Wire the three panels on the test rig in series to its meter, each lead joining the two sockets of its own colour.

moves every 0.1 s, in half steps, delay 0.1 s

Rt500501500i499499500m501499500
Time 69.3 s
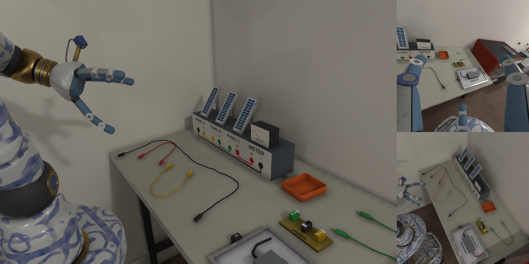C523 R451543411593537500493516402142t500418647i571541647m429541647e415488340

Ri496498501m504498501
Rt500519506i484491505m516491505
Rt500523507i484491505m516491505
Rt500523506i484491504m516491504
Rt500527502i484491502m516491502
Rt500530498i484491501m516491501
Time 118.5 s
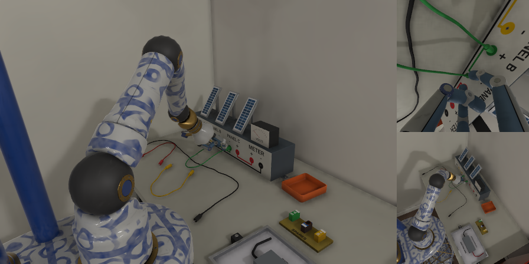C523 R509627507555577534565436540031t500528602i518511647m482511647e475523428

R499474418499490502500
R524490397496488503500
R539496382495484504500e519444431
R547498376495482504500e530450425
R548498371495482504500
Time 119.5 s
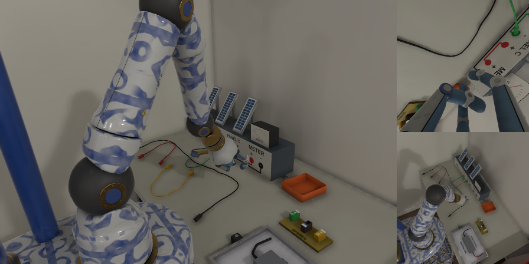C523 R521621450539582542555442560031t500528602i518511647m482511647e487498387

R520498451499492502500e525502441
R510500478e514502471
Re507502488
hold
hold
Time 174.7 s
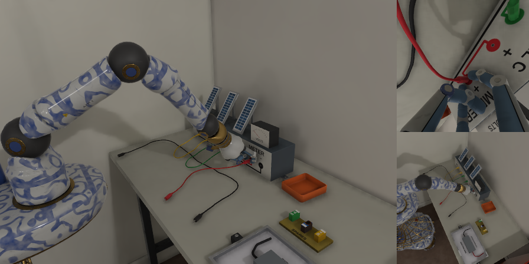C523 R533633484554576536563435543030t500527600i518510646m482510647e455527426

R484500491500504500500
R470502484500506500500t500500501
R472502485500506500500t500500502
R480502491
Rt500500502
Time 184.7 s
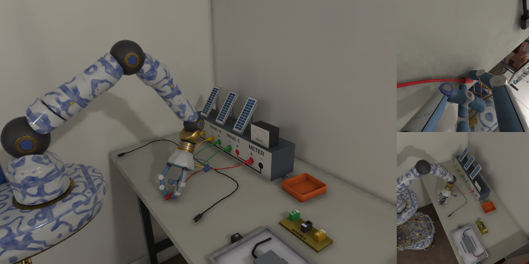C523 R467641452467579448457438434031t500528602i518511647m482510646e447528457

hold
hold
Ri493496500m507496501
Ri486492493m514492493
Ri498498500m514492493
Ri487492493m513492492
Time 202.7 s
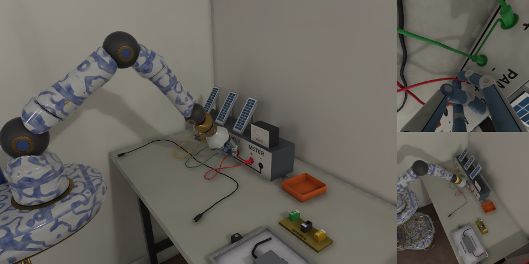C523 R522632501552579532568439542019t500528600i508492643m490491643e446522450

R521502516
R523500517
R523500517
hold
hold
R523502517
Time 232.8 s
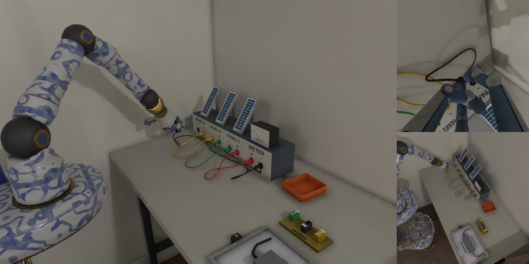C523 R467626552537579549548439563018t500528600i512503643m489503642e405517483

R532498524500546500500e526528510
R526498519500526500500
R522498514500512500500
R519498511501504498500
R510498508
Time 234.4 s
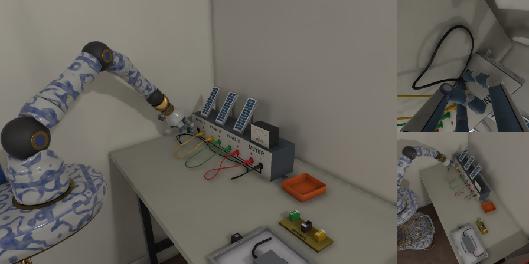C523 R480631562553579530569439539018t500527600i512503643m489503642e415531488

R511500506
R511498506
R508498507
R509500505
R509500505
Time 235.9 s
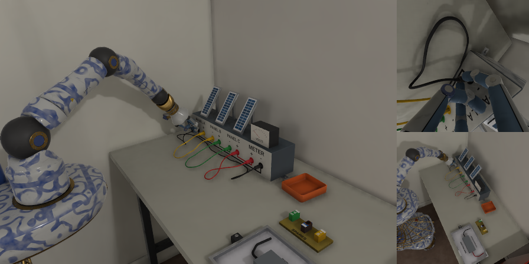C523 R484631565554579530569439539018t500528601i512500642m489500642e419535489

Ri504503499m495504500
Ri506504499m494504499
Rm494504499
Rt500500501i506504499m494504499
Ri506506503m493507504
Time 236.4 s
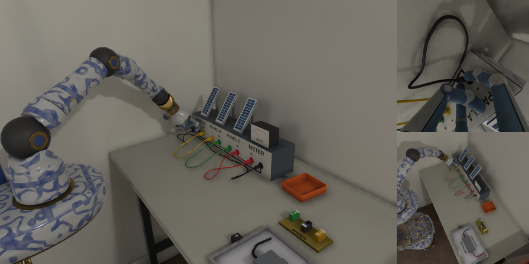C523 R485632565554579530569439539024t500528601i516503641m485503640e419535489

Rt500500498i502506504m497505504
Rt500499497i498504503m501503503
Ri498502503m502502503
Ri498501502
hold
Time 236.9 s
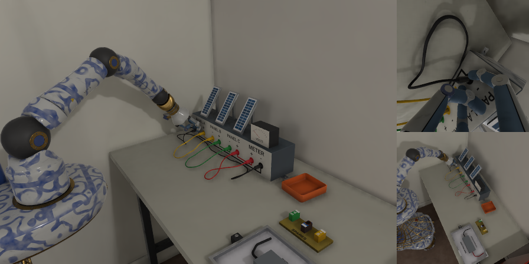C523 R485632565554579530569439539030t500527599i519509645m482509644e419535489

Rt500500501
Rt500501502m500500501
R498500499
R484500491500496500500t500501502
R470502484500494500500
R469502485501494498500t500500501
R481502489500496500500
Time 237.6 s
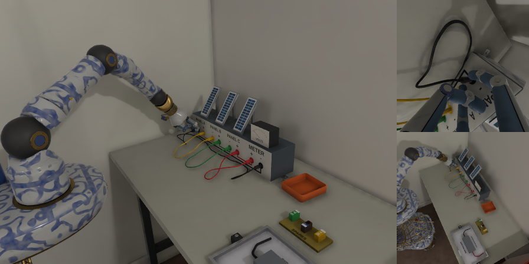C523 R481632563553579531568439540031t500528602i518510646m481510647e416533489

R491500495500498500500
R497500496
hold
hold
Ri493496501m508496500
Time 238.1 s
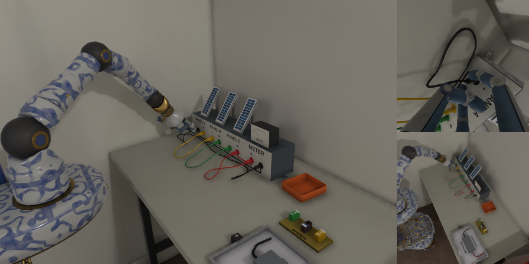C523 R479632562553579533567438541031t500528602i518510646m482510647e413531489

Rm507497501
Rm507497501
Ri493496499m507496499
hold
Ri496498499
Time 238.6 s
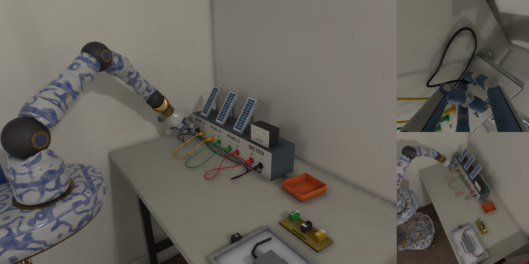C523 R479632562553579532567438541019t500528602i510506647m490506648e413531489

Ri495498499m505497498
Ri493497498m508495497
Ri491496497m510494496
Rt500500498i489496496m512494495
Rt500499497i488497494m513495493
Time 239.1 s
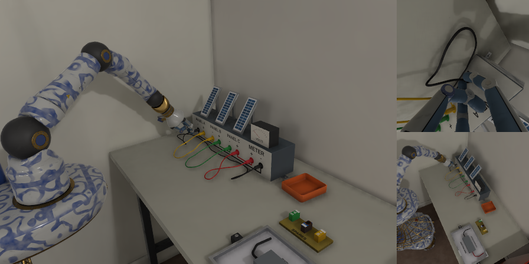C523 R479632562553579533567438541016t500528602i509503648m491504648e413531489

Ri487498493m514496492
hold
R505500503
R514500508
R519498511
R523496512t500501502i497506500m503506500
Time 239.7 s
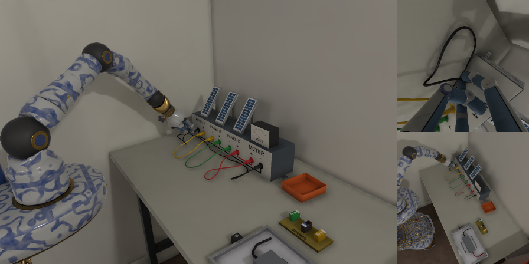C523 R480632562553579532567438541014t500527599i508500646m492500646e415532489

R526494512t500501503i496512501m503512501
R526494510t500501502i499513502m501514503
R526496510t500500498i500514503m498515504
R521498512i502515504m497516505
R520498509i503516505m497516505
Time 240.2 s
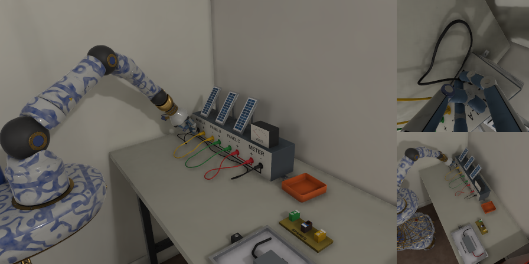C523 R483631564552579532567439542016t500528601i508496644m490495645e419534488

hold
R519498508
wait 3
R515500506
R506502501
R497504496
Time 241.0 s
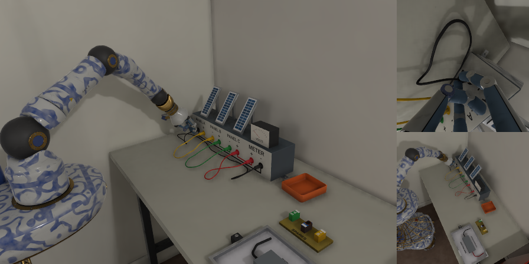C523 R483631564552579532567439542016t500528599i508496644m490495645e419534488

R488504493
R484504491i497508502m506508501
R489502494i495506500m510506498
Rt500500501i492500499m514501496
Ri491495496m515497494
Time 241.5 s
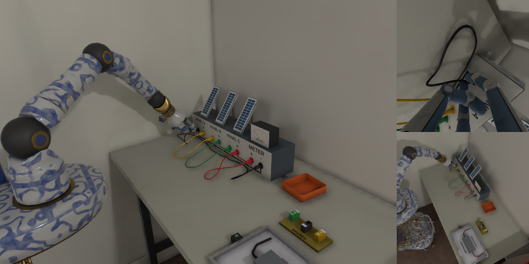C523 R480633562553579532567438541020t500528599i509509649m490509649e414532489

Rt500500502i489491494m515494492
Ri498499498m504501497
Rt500500502i504504499m497506499
Ri505507499m496508499
Rt500500498i505507499m496509499
Ri505504502m493509501
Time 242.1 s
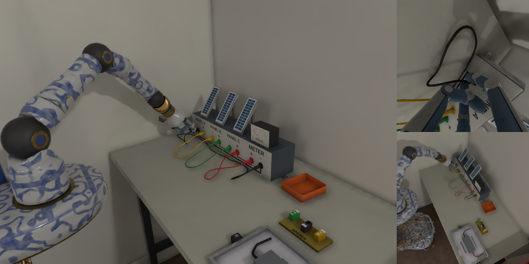C523 R480633562553579532567438541023t500528602i511510648m488511648e414532489

Ri502500502m492507503
Rm495500503
Ri500497499m499495500
Rt500500501i502498498m501493498
Ri503499498m501494497
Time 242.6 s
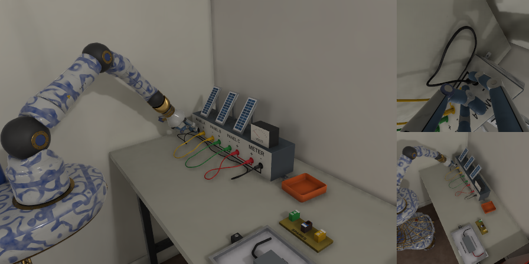C523 R480632562553579533567438541033t500528599i515512649m481517650e414532489

Rt500500502i503499499
Rt500500502i502500499
hold
Rt500488523i497498499m504498499
R496496498t500456542i501500499m499500499
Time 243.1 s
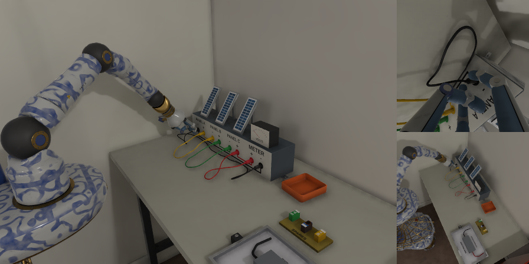C523 R480632562553579533567438541031t500528602i518511647m482511647e414532489

R491490495t500453539i506503500m494503500
R476474485t500454523i512507500m488507500e486468488
R461456476t500467507i516509500m485509500
R443438467t500464503i517510500m483510500
R432422461t500474501i517510500m483510500
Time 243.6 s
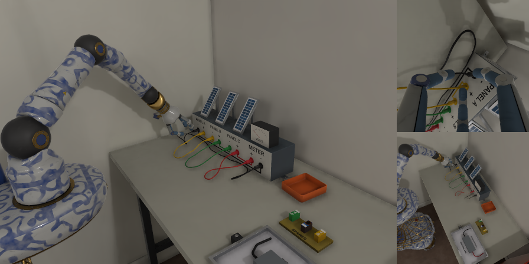C523 R473625558553579533567438541049t500469646i529517647m472516647e410525487

R433414459498500499500t500480500i517510500m483510500
R439416462t500485500i517509500m483510500
R449428468t500485501i517509500m483510500
R462446474t500485501i517509500m483510500
R475468487t500484500i516510499m484509499
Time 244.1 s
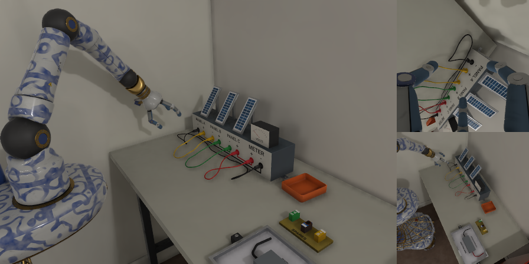C523 R458605548553578533567438541109t500437647i554531647m446531647e398505473

R488484493t500486500i515509499m485508499
R496496498499500502500
Rt500494500i505503500m495503500
Rt500495499
Rt500498499
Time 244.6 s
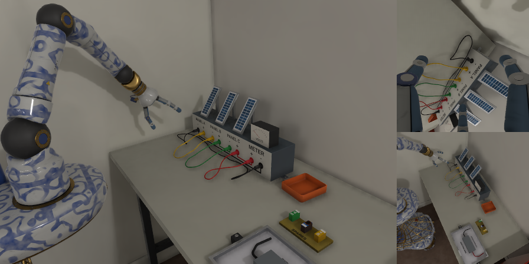C523 R455602547552579533567438541142t500420647i571541646m429541646e397502469

Rt500499500
hold
hold
hold
hold
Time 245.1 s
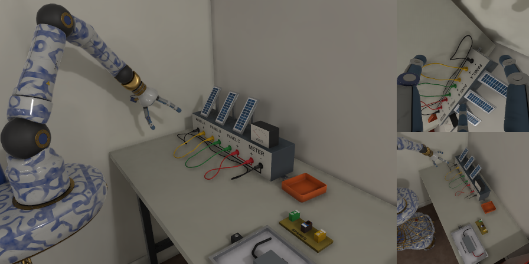C523 R455602547552579533567438542142t500418647i571541647m429541647e397502469

hold
hold
hold
hold
hold
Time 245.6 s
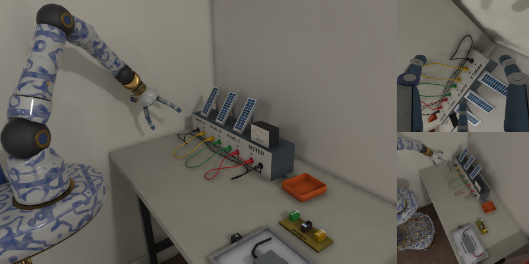C523 R455602547552579533567438542142t500418647i571541647m429541647e397502469

done
